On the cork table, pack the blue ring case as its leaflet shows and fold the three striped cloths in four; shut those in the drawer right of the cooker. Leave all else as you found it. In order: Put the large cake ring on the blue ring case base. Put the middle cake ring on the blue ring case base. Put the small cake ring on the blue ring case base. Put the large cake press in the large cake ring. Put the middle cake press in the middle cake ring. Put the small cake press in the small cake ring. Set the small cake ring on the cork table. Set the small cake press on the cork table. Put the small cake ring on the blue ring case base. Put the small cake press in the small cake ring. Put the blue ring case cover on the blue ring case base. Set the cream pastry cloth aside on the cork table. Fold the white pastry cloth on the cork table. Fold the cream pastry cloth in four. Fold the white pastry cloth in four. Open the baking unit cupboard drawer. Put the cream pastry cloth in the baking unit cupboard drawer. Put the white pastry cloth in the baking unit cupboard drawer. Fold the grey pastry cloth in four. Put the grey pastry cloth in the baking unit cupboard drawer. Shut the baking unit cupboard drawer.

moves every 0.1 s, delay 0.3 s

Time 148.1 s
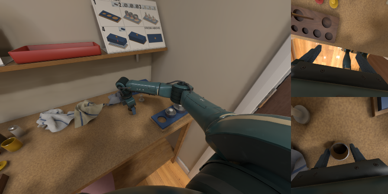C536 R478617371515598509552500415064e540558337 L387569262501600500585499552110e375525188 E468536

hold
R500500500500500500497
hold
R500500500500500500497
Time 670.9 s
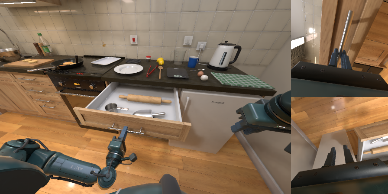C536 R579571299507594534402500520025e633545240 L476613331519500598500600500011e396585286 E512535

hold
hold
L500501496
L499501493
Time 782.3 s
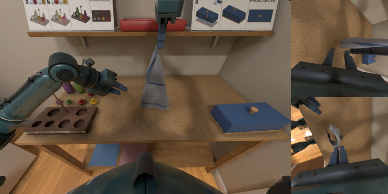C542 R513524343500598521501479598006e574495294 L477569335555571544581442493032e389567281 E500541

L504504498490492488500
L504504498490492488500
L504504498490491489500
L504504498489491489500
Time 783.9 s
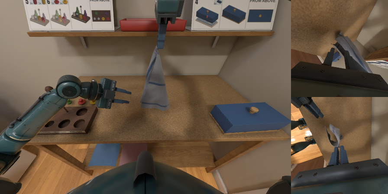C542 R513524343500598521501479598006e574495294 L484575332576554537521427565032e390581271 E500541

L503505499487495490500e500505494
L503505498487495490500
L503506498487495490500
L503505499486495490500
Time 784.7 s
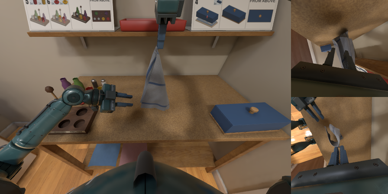C542 R513524343500598521501479598006e574495294 L487579331585543531489457590029e392587266 E500541

L503506499485496491500
L503505499485497491500
L503506499485497491500
L503506499485497491500
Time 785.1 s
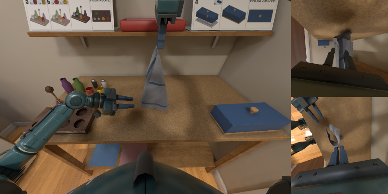C542 R513524343500598521501479598006e574495294 L488582330589537528477482596029e394592263 E500541

L502506499485497491500
L502506499486497492500
L502505499487497492500
L502503499491498495500
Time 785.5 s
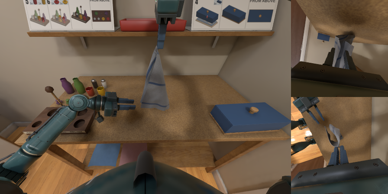C542 R513524343500598521501479598006e574495294 L489584330592531525472504596029e395594261 E500541

L501501500
hold
hold
L504501502500500500497
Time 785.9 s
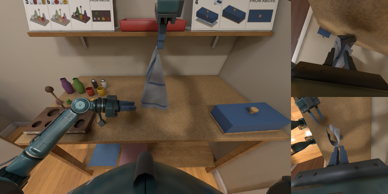C542 R513524343500598521501479598006e574495294 L490586330593527524470522593029e397596259 E500541

L508503505
L510503506
L510503506
L510504505
L510503504
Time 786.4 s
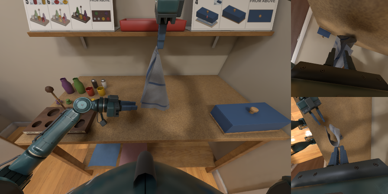C542 R513524343500598521501479598006e574495294 L492586331593527523470522593026e398596261 E500541

L510503504
L510504504500500500497
L510503503
L509503503
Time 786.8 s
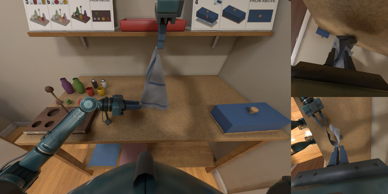C542 R513524343500598521501479598006e574495294 L497588333593527523470522593026e402598264 E500541

L506502502
hold
hold
hold
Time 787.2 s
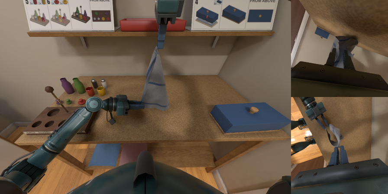C542 R513524343500598521501479598006e574495294 L501589334593527523470522593023e405599266 E500541

hold
hold
hold
hold
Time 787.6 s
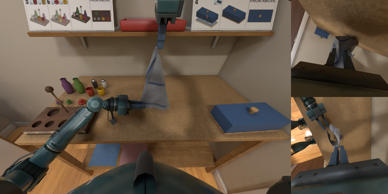C542 R513524343500598521501479598006e574495294 L501589335593527523470522593023e405599266 E500541

L500500500500500500477
hold
hold
hold
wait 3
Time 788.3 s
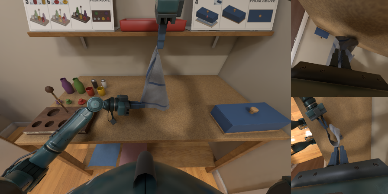C542 R513524343500598521501479598006e574495294 L501589334593527523470522593004e405599266 E500541

hold
hold
hold
hold
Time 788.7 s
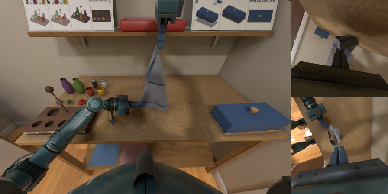C542 R513524343500598521501479598006e574495294 L501589334593527523470522593002e405599266 E500541

hold
R502501500 L494496501501501504500
R504501499 L488493503501501507500
R504502499 L485491504501501509500
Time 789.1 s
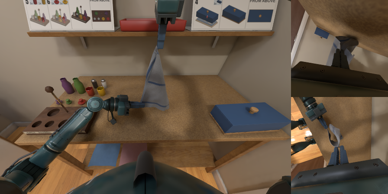C542 R513524343500598521501479598006e574495294 L501589334593527523470522593002e405599266 E500541

R504502499 L484491503501502509500
R504502499 L484490503501502509500
R504502498 L485491503501502509500
R504502498 L486491503501502509500
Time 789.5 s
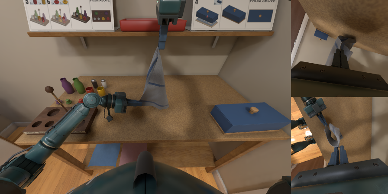C542 R515524343500598521501479598006e576495294 L497587335591535523470518594002e402595269 E500541

R504501499 L486491503501502509500
R504501499 L487491502501502509500
R504502499 L487492501501502509500
R505502499 L488492501501502509500
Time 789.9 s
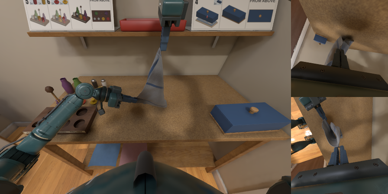C542 R516525343500598521501479598006e578496294 L490583337586546521471513595002e398589273 E500541

R505502499 L489492501501502509500
R504502499 L489491501501502509500
R504502499 L489491501501502509500
R505501499 L489491500501502509500
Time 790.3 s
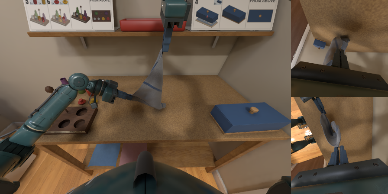C542 R518526342500598521501479598006e580496293 L484579338579558519472507596002e395581278 E500541

R505501498 L489490500502502509500
R504502498 L490489500502502509500
R504502499 L491489501501501509500
R505502499 L492488501501501509500
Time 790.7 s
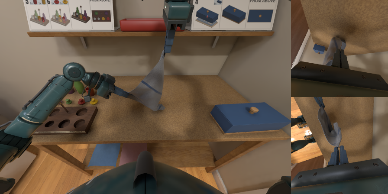C542 R520527342500598521501479598006e582497293 L479575338571568518475502597002e394575282 E500541

R505501499 L492488500501502509500
R504501499 L492488500501502510500
R504502499 L492487501501502509500
R504502499 L492487501501502509500
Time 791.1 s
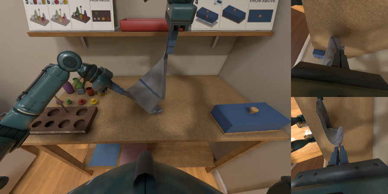C542 R522528341500598521501479598006e584498293 L475571338562577518477496597002e395569286 E500541

R504502498 L493487500501502509500
R505502498 L494486500501502509500
R505502499 L495486500501502509500
R504501499 L495485501501502509500e503478509
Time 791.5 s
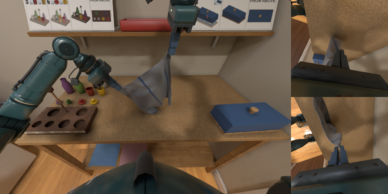C542 R524528341500598521501479598006e586498292 L472566338553583517480492598002e396564290 E500541

R504501499 L495485501502502509500e499473506
R505501498 L496484500502502509500e499470505
R505502499 L497485500501502509500e500471504
R504502499 L497485501501502509500e503471505
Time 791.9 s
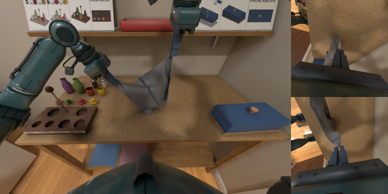C542 R526529340500598521501479598006e588499292 L470560339541589517484489598002e398556294 E500541

R504502499e504499497 L497484501501502509500e504472504
R504502498 L498483500501502509500e506472504
R505501498 L500483500501502509500e505471502
R505502499 L500484501501502509500e507472502
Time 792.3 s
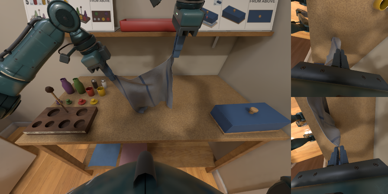C542 R528530340500598521501479598006e590499291 L468553339528594518489484598002e399540296 E500541

R504502500 L500483501501502509500e508472501
R504502499 L501483500502502509500e509472500
R505502499 L501483500502502509500e509473499
R505501498 L501483501501502509500e511472499
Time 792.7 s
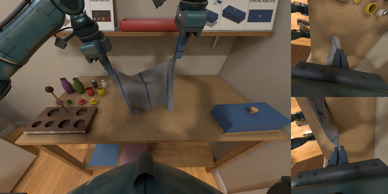C542 R530531339500598521501479598006e592499290 L467547339517597519494482598002e401531297 E500541

R504502499 L501484501501502508500e511474498
L501490500501501505500e507484498
Le502494499
hold
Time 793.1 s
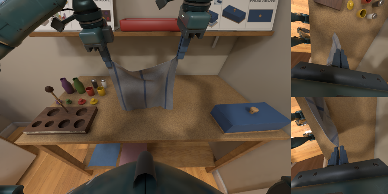C542 R532531339500598521501479598006e593500289 L468539340504598520499480598002e405519297 E500541

hold
hold
hold
hold
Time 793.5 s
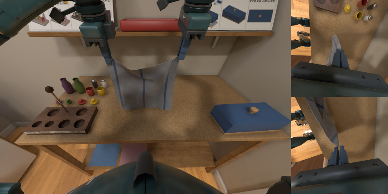C542 R532532338500598521501479598006e594500289 L468537340500598521501479598002e407515297 E500541

hold
hold
hold
hold
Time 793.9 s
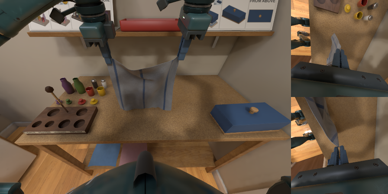C542 R532532339500598521501479598006e594500289 L468537340500598521500479598002e407515297 E500541

hold
hold
hold
hold
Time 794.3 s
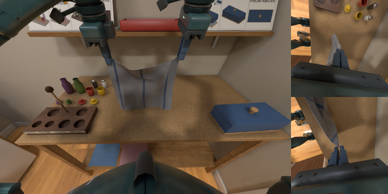C542 R532532339500598521501479598006e594500289 L468537340500598521500479598002e407515297 E500541

hold
B497500500
B487500500
B472500500
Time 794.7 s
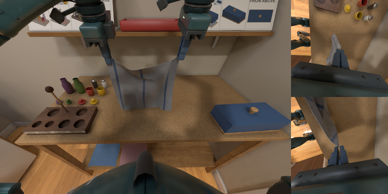C542 R532532339500598521501479598006e594500289 L468537340500598521500479598002e407515297 E500541

R500498497 B457500500
B447500500
B441500500
B442500500
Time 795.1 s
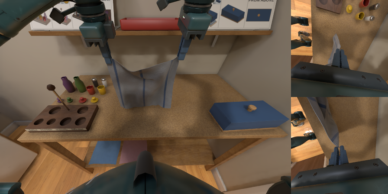C542 R532532338500598520501480598006e594500286 L468537340500598521500479598002e407515293 E500541

B447500500
B456500500
B469500500
B485500500
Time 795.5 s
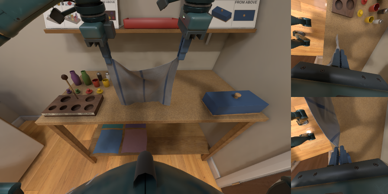C541 R532532338500598521501479598006e594500287 L468537340500598521501479598002e407515294 E500541

hold
hold
hold
hold
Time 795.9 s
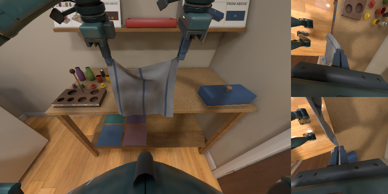C541 R532531338500598521501479598006e594500290 L468537340500598521500479598002e407515297 E500541

hold
hold
hold
hold
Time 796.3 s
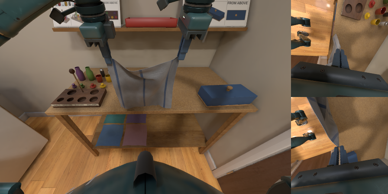C542 R532532338500598521501479598006e594500289 L468537340500598521500479598002e407515297 E500541

hold
hold
hold
hold
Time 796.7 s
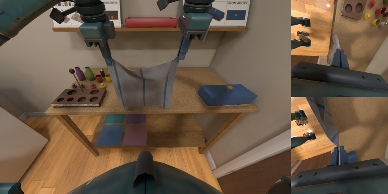C542 R532532338500598521501479598006e594500289 L468537340500598521500479598002e407515297 E500541

hold
hold
hold
hold
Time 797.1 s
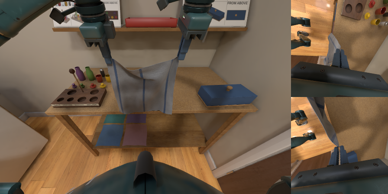C542 R532532338500598521501479598006e594500289 L468537340500598521500479598002e407515297 E500541

hold
hold
hold
hold
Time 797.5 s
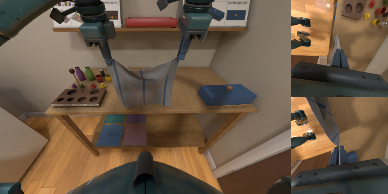C542 R532532338500598521501479598006e594500289 L468537340500598521500479598002e407515297 E500541

hold
hold
hold
hold
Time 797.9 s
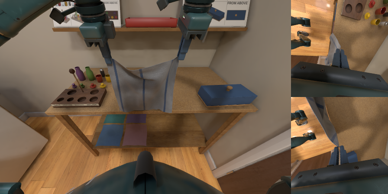C542 R532532338500598521501479598006e594500289 L468537340500598521500479598002e407515297 E500541

hold
hold
hold
hold
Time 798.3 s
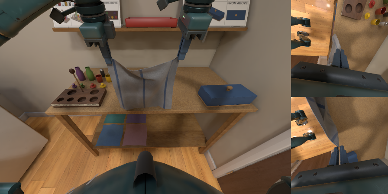C542 R532532338500598521501479598006e594500289 L468537340500598521500479598002e407515297 E500541

hold
hold
hold
hold
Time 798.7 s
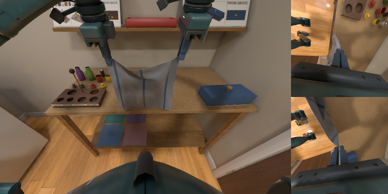C542 R532532338500598521501479598006e594500289 L468537340500598521500479598002e407515297 E500541

hold
hold
hold
hold
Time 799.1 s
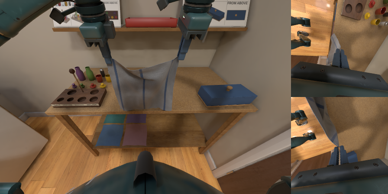C542 R532532338500598521501479598006e594500289 L468537340500598521500479598002e407515297 E500541

hold
hold
hold
hold
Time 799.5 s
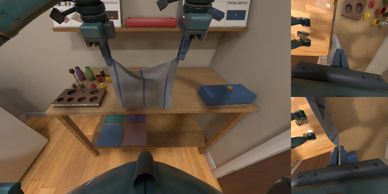C542 R532532338500598521501479598006e594500289 L468537340500598521500479598002e407515297 E500541

hold
hold
hold
R501504497 L499504496
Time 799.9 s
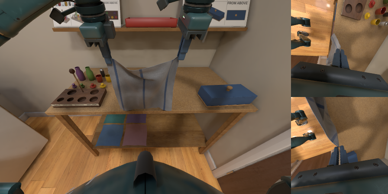C542 R532532338500598521501479598006e594500289 L468537340500598521500479598002e407515297 E500541

R501508495501500500500 L499508493501500500500e493499495
R501510494 L499509492e491497493
R501509493 L499509492e492497494
R501510494501500500500 L499510492e492498494
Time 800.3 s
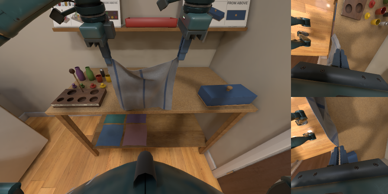C542 R532532338500598521501479598006e594500289 L468538339500598521500479598002e406515296 E500541

R501512495 L498511493501500500500e492498494
R501514497 L498513496e493498494
R501515498 L499515498e494501496
R501517500 L499517499
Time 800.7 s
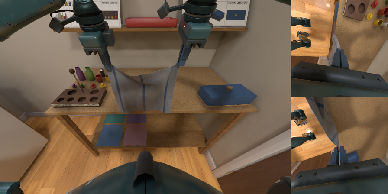C542 R533537335500597522501478597006e598502288 L467542335500598522500478598002e402514293 E500541

R501518501501500500500 L499518500501500500500
R501519501 L499518501
R501519501 L500518502
R501517504 L499516504
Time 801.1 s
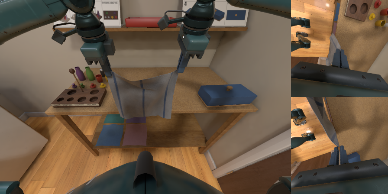C542 R533544335500597523501477597006e600505289 L466549334500597523500477597002e400516292 E500541

R501514508501500500500 L499514508501500500500
R501510516 L499511514
R501507522501500500500e494502506 L500507520502501500500
R500505527501500500500e491501507 L501505526
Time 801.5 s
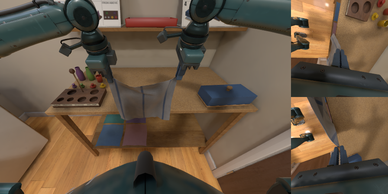C542 R533552336500597523501477597006e601509290 L466556335500597523500477597002e399519293 E500541

R500503529502500500500 L500503527
R500503529502500500500 L500503527502500500500
R500504528502500500500 L500503525503500500500
R500504526503500500500 L500504524503500500500
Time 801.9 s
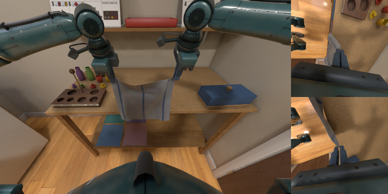C542 R534554344500597525501475597006e599510292 L466559343501597525501475597002e400521295 E500541

R500505525503500500500 L500504523503500500500
R500505525503500500500 L500505523503500500500
R500507525503500500500 L500506523503500500500
R500509526504500500500e491504506 L500508524503500500500
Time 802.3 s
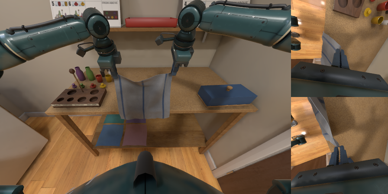C542 R534556357500596528501472596006e593512297 L466561355500596528501472596002e405522298 E500541

R500511526504500500500e490504506 L501510524504500500500
R501513527505500500500 L500512524505500500500
R500514527505500500500 L500513524506500500500
R500515526505500500500 L500513524506500500500
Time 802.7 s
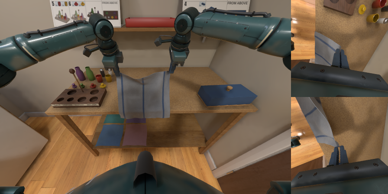C542 R534560368500595533501467595006e589515300 L466564365500595532501468595002e409525301 E500541

R500516525505500500500 L500515523505500500500
R501518524506500500500 L500517522505500500500
R500520523506500500500 L500518521506500500500
R500522522506500500500 L500519520506500500500
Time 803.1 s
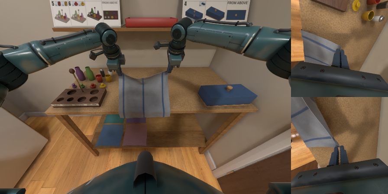C542 R534565378500593538501462593006e586518302 L466569374500592538501462592002e411527302 E500541

R500522521506500500500e492512506 L500521520506500500500
R500523520506500500500e492511505 L500521519506500500500
R500522518505500500500 L500520517506500500500
R501521516505500500500 L500519515505500500500
